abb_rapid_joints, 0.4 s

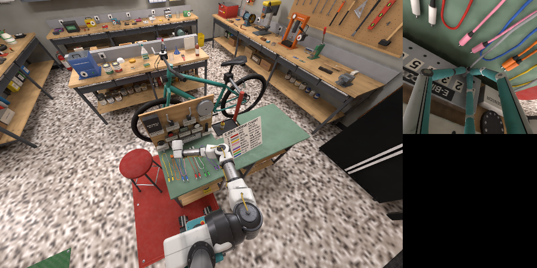R joints 71 15 -105 75 46 -54 -18, 725 11 45, 49 7 -87, -14 99 0, 4, tips 0 -17 198, 4 2 200, -3 1 199. Torso joints 487. Base. Camera 12 -27 1167, 57 -17 -80, -30 -95 -1
MoveAbsJ [70.9,15.1,-104.9,74.6,46.1,-53.9,-17.8], vmax, fine, tool0;
g_MoveTo 3.6;
Set_thumb [0.0,-17.3,197.6];
Set_index [4.1,1.9,200.0];
Set_middle [-2.6,1.1,199.1];
Set_torso [487.4];
Set_base [0.0,0.0,0.0];

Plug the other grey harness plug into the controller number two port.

MoveAbsJ [71.0,13.6,-104.7,70.9,47.7,-52.6,-20.3], vmax, fine, tool0;
g_MoveTo 45.7;
Set_thumb [0.0,9.4,187.8];
Set_index [-34.2,-19.8,176.1];
Set_middle [33.8,-19.7,176.3];
Set_base [0.1,0.0,0.0];
